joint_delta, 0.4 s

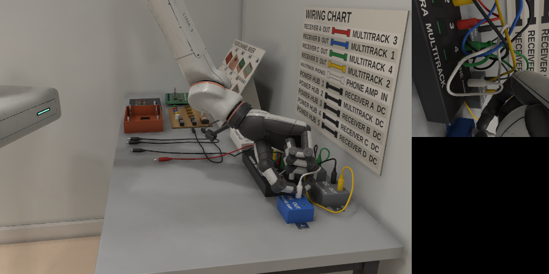R joints -21 53 101 -143 43 88, 753 117 43, 39 -60 -70, 85 52 3, 0, tips 22 55 155, 25 80 159, 9 64 89, -14 61 80, -32 59 72. Torso joints 590. Base. Camera 710 -612 422, -20 92 -34, 98 21 0

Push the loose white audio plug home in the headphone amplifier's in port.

R500501498508493494501t503494500i500505497m500498515r500496512l502496510 T499 B500500500
